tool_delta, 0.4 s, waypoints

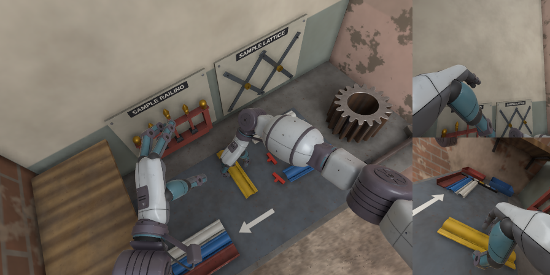R -31 983 414, 6 99 -13, -88 -1 -48, 43, tips 21 15 149, 21 101 150, 9 54 93. L -130 490 253, 37 54 75, 43 62 -66, 119, tips 21 14 152, 30 -130 154, 6 -130 154. Camera 1017, -14 85 50, 99 16 0

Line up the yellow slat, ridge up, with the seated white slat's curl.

R497501517500500500496t501504494i501497494m500500500 L500500500t500500500i500500500m500500500
